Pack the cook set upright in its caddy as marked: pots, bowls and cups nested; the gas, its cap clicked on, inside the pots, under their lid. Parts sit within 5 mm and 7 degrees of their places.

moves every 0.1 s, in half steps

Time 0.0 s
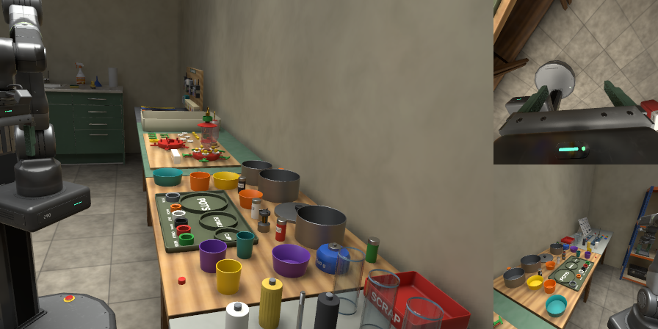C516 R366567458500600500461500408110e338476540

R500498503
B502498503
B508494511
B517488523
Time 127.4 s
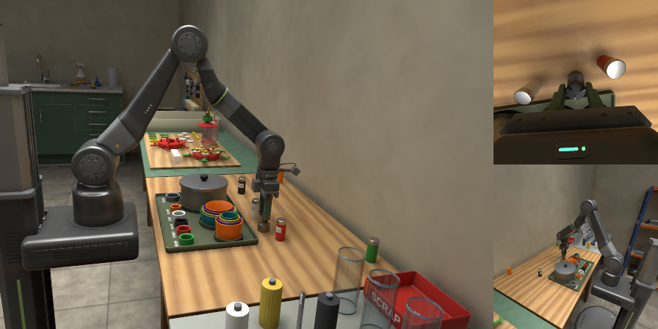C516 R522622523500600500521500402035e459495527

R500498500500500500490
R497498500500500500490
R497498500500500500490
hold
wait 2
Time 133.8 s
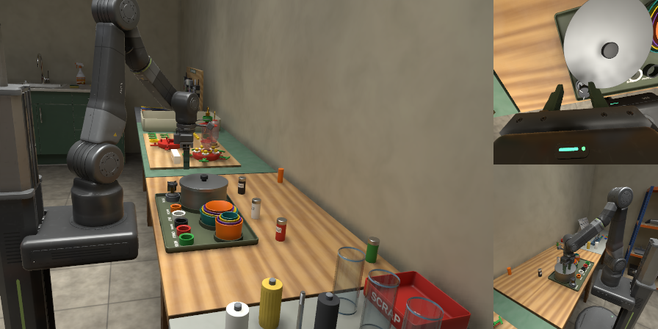C516 R454601582502600501518500402041e407476535

R591476562500490494500
R591482562500490494500
R591486562502488496500
R592490560502488496500
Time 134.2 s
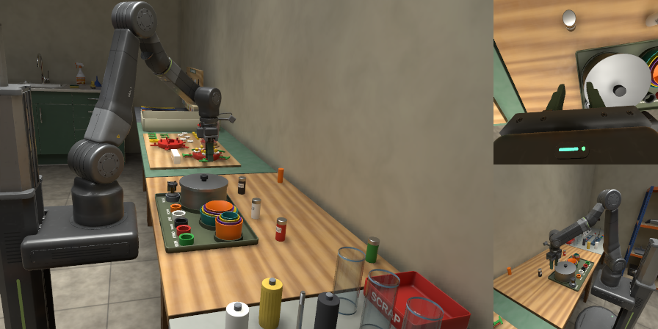C516 R471598594504600501525500403041e416480545

R592494560502490496500
R591496562502490496500
R592498560503488495500
R592502560503488495500
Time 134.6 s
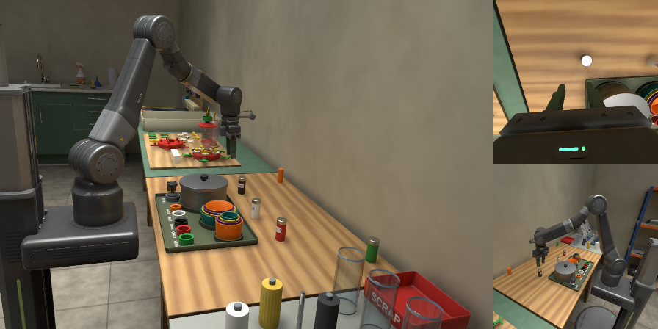C516 R494597609507600503534500406041e428488557

R592504560502490496500
R591506562502490496500
R591508562503490495500
R589510560503490495500
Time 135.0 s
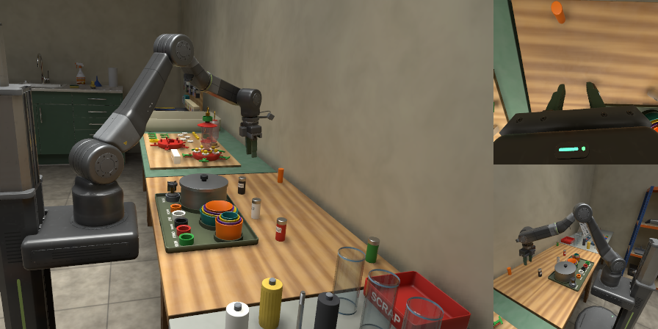C516 R514599623509599504541500409041e441499568

R589512560503488495500
R589518560503488495500
R588522559502490496500
R585528559502490496500
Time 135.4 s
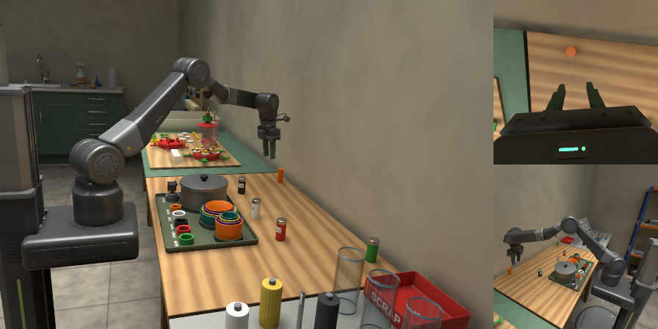C516 R534604637511599506549500413041e454517578

R583534556503490495500
R564538543505492496500
R542538527503496497500
R519526513
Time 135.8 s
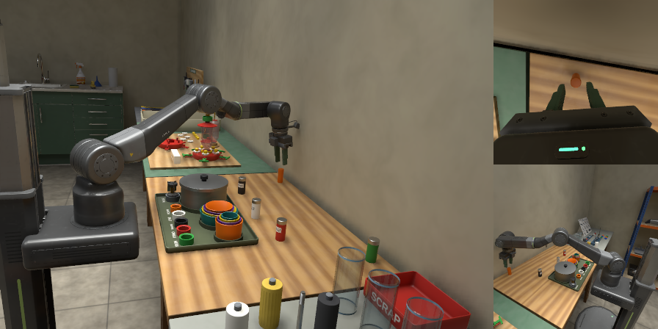C516 R546612645513599508553500415041e464539586

R505514503502498499500
R500504500
hold
R499498498
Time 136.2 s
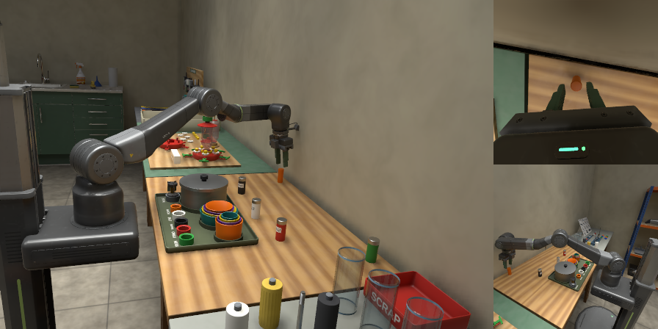C516 R547614646513599508554500416041e465542586

hold
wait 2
R497496497
hold
R497496497
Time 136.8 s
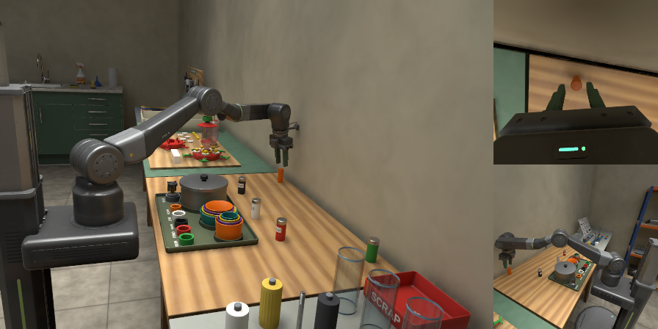C516 R547613645513599508554500416041e465541586

hold
hold
R499516496
R499532496
R499538496
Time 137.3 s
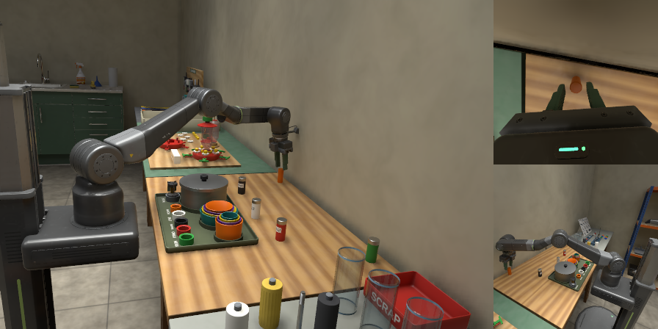C516 R547618645513599508554500416041e465542587

R497532497
R497522497
R499512498
hold
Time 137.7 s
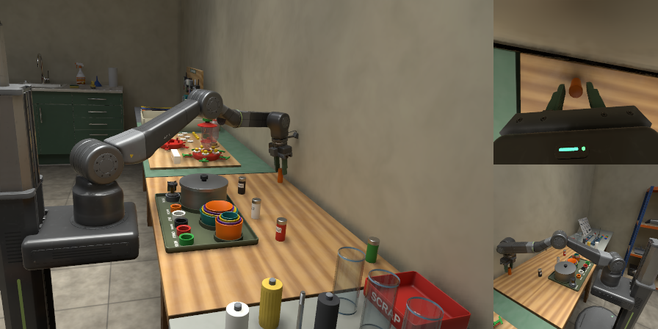C516 R547623645513599508554500416041e465544587

hold
R497498497500500500460
hold
hold
hold
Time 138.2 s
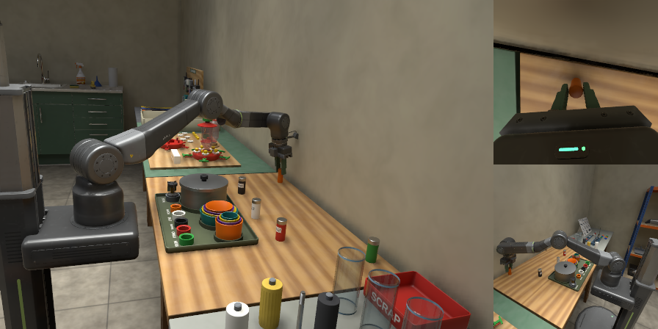C516 R546623645513599508554500416025e465544587

hold
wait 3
R493476492
R486456483
R466440464500496500500
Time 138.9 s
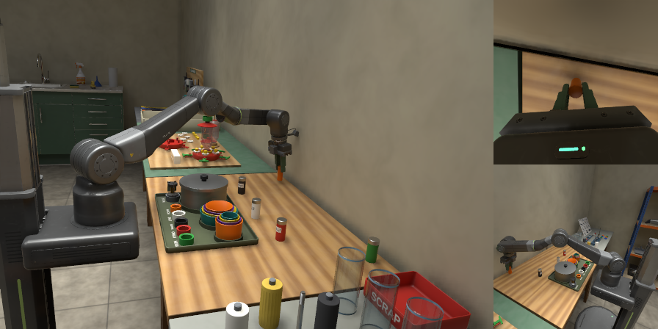C516 R545618644513599508554500416024e464539586

R444438445500492500500
R434440433500492500500
R428450430500492500500
R429458427498492501500
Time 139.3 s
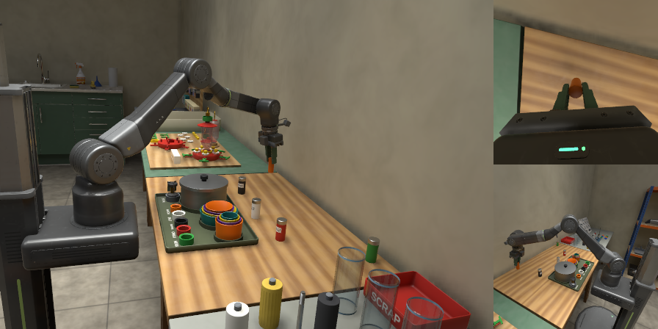C516 R532607631513599510558500419024e454515575

R426460427498490501500
R426464427498490501500
R426466427500490500500
R426468424500490500500
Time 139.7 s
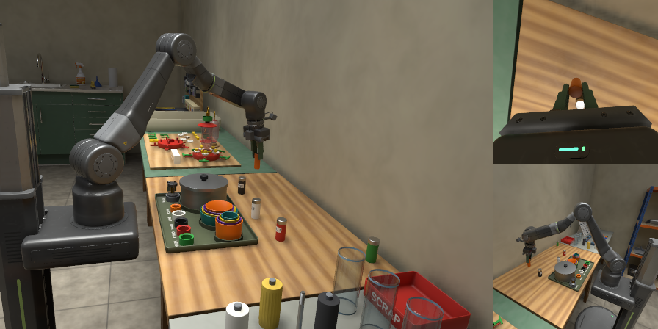C516 R518600618512599510563500423024e442497563

R425470422498490501500
R425472422498492501500
R425476425500492500500
R425478425500490500500
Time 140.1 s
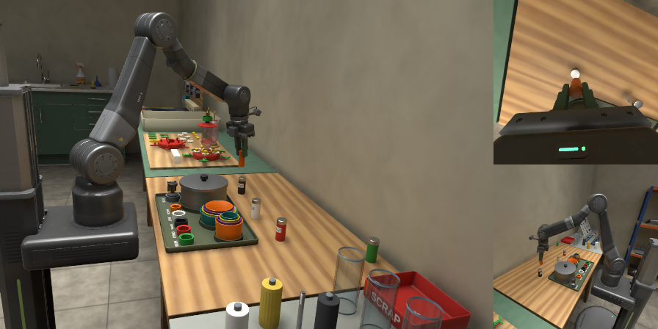C516 R500593599512599511569500428024e429485549

R423478424498490501500
R422482422498490501500
R422484422500490500500
R423486424500490500500
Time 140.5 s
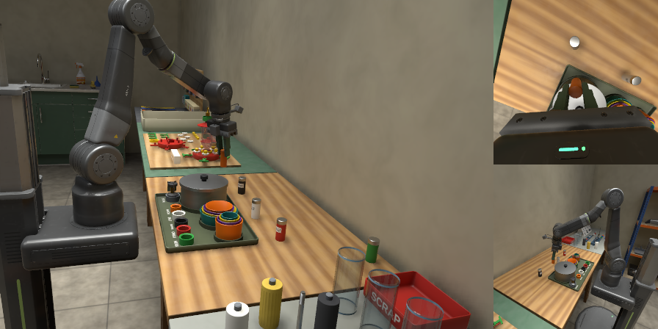C516 R483590583511599512575500434024e415477534

R423490424498490501500
R423496424498490501500
R425500422498492501500
R425506422498492501500
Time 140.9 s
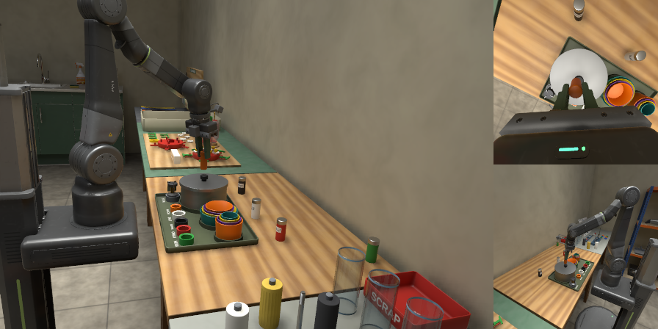C516 R467589566510599512579500439024e400473519

R423514424500490500500
R427528428500490500500
R435544434498492501500
R456566456498494501500
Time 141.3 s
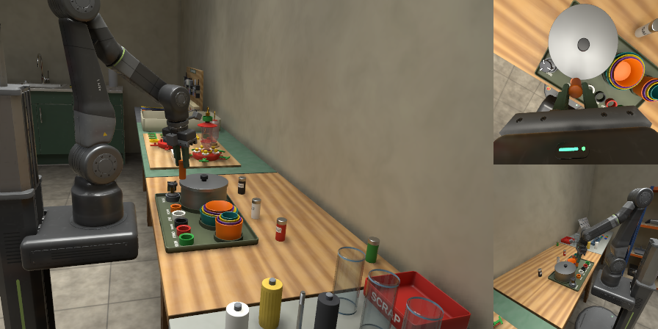C516 R451595551509599513583500445024e389473507

R478582477
R492576491
R497560497
R500538500
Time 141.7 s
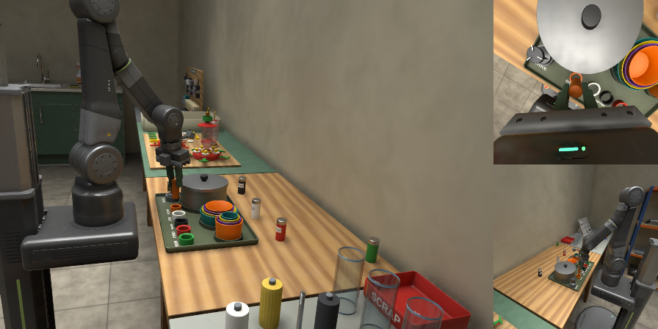C516 R448610548509599513584500446024e400473519

R500520500
hold
hold
hold
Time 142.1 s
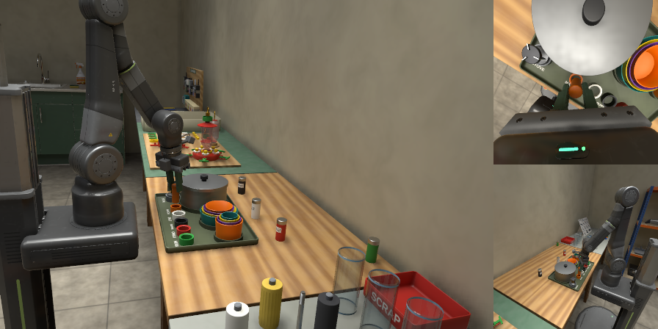C516 R448613548509599513584500446024e403474522

R500500500
R500502500
R500514500
R501526502
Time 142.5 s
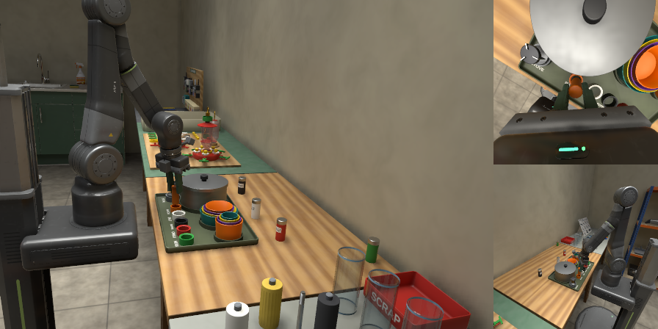C516 R448615548509599513584500446024e404474523

R501532502
R500532500
R499524498
R499514498500500500510
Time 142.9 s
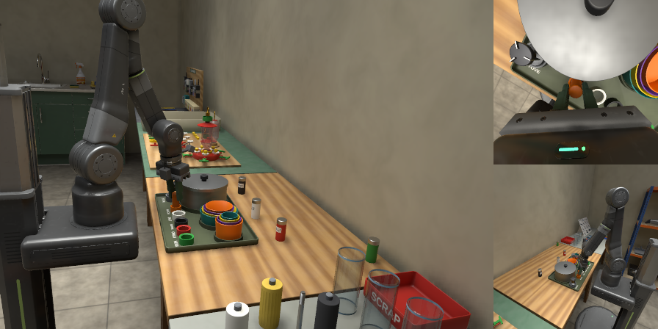C516 R448621548509599513584500446024e412476532

R499506498
hold
hold
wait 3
R500500500
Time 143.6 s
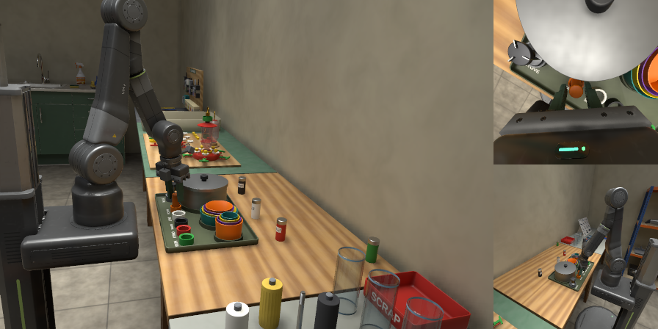C516 R448622548509599513584500446034e413476533

R501502502
hold
R501500502
hold
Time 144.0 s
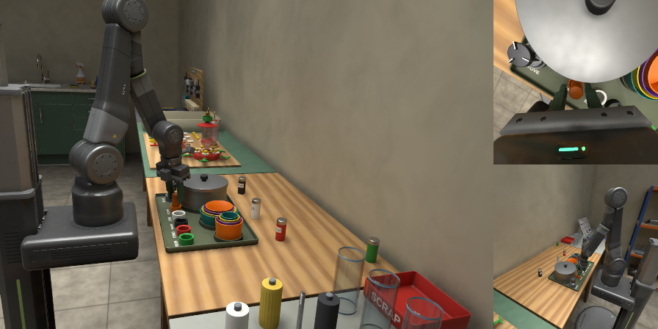C516 R448622548509599513584500446034e414476533

hold
R499480498
R500456497
R503436497
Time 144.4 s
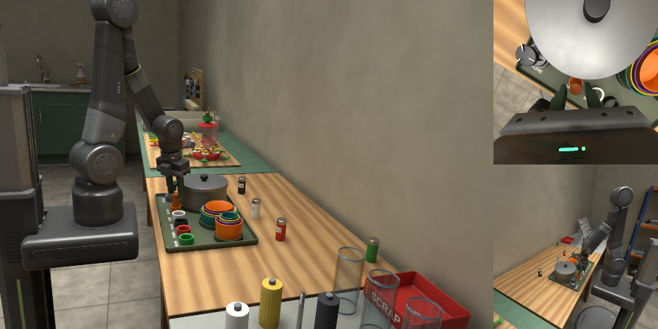C516 R448616548509599513584500446034e408475527

R514428498500504500513
R543434500498512501500
R572450498495520504500
R594468498495526504500
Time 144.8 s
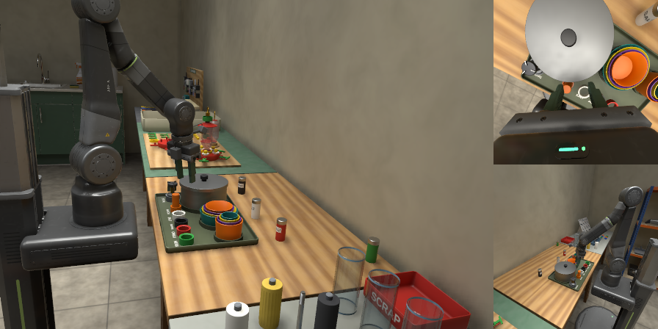C516 R459603548508599510578500437047e399473518

R601482497495530504500
R601492497495530504500
R601500497494530505500
R601506497494530505500
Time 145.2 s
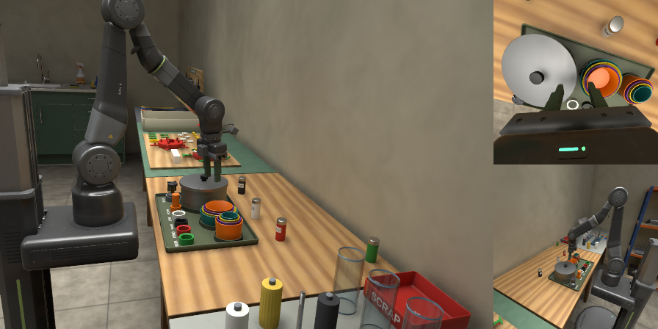C516 R481601547506600505561500421047e414475526

R601510497495530504500
R599514499497528503500
R598518497497528505500
R595524497497528505500
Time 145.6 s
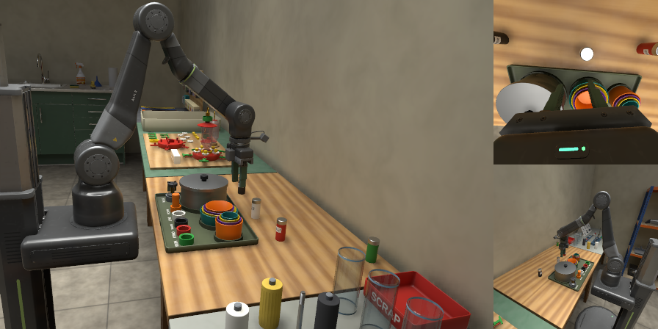C516 R503605547502600501543500410047e433482532

R588528498497526503500
R565530499498520501500
R541526499498514501500
R521520500
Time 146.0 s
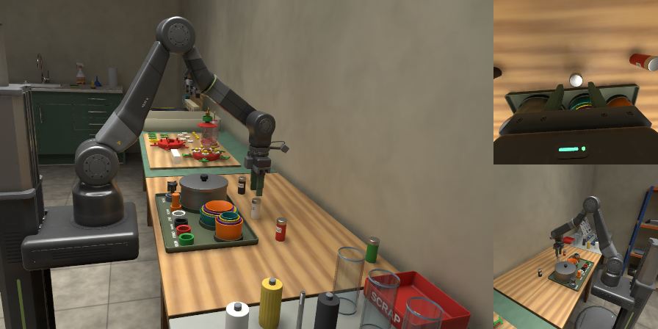C516 R516611546500600500530500405047e448489536

R508512501500502500500
hold
hold
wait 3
R496498498
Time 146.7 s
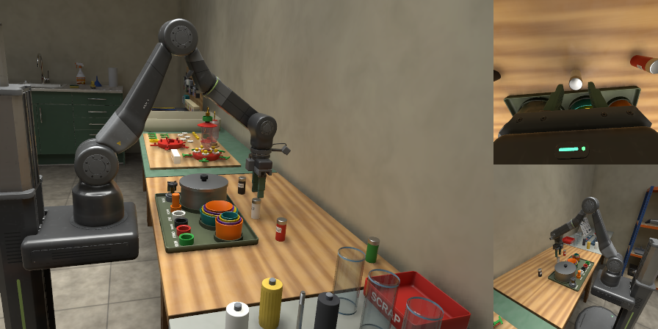C516 R517613546500600500530500405047e450491536

hold
hold
hold
R497516500
R497534500
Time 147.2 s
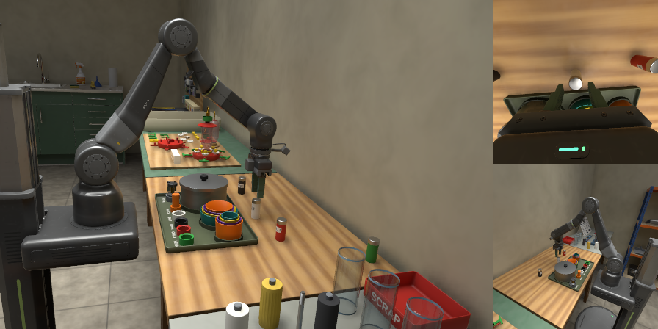C516 R517614546500600500530500405047e450491537

R497540500
R499536498
R499524498
R499514498
